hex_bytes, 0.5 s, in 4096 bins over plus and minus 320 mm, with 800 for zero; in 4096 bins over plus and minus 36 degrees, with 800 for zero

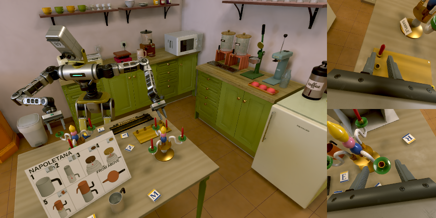R -712 753 928, 38 70 -60, -85 1 -52, 68. L -27 813 1124, 38 71 -59, -84 0 -54, 30. Base. Camera 914, -2 55 84, 100 3 0

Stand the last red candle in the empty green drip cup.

84F8B85A77417FE8A461A80180292D800800800BA2800800800
